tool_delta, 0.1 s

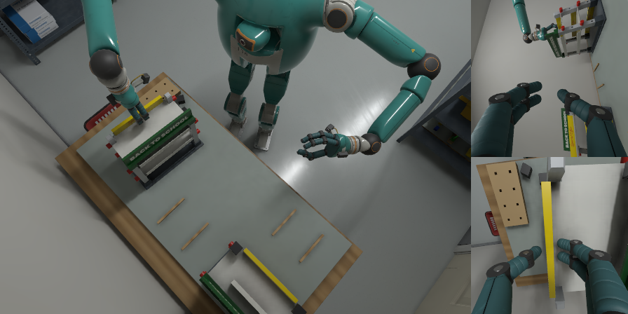R -292 880 459, 4 100 -3, 66 -5 -75, 24, tips 0 -21 146, 12 20 146, -12 20 147. L 224 895 354, -96 -24 -15, -19 94 -29, 24, tips 0 21 146, 12 -20 147, -12 -20 147. Base. Camera 1092, 1 94 34, 100 -1 0

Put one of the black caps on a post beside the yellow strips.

R500499484500500500510t500495500i500505500m500505500 L500500500t500500500i500500500m500500500 B500500500
